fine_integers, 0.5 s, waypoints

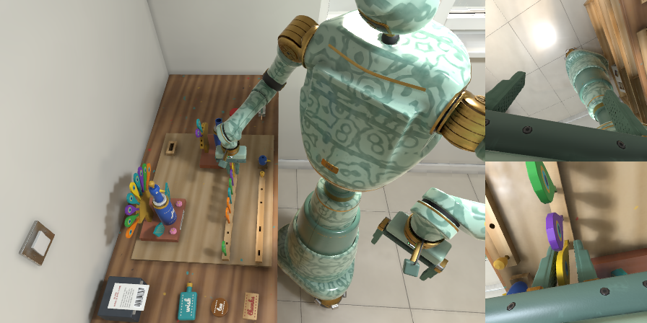R 253 -336 79, 6 5 -100, 66 -75 0, 23. L 291 288 387, 0 0 -100, 0 -100 0, 110. Base. Camera 709 253 1126, -39 -45 -80, -71 70 -5
25322,-33556,7867,-29114,-10926,-1193,2266,29115,28778,38675,31406,7,19,11000,0,0,0

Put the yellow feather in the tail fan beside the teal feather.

25339,-33545,7828,-29128,-10923,-1208,666,29114,28802,38654,31406,6,16,11000,0,2,2
